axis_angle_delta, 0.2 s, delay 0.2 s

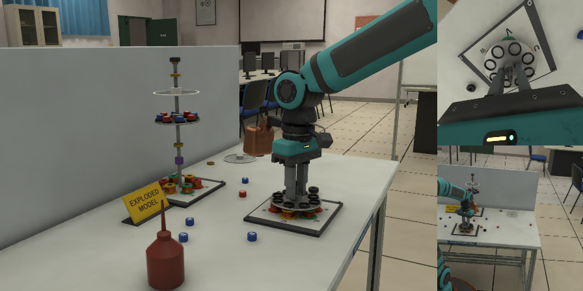R 464 -96 50, 0 0 -100, 30 95 0, 25. Camera 152 695 358, 53 -82 -23, -84 -54 -2

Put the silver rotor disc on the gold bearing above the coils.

position: 0.0 0.0 0.0; gripper: 4.0
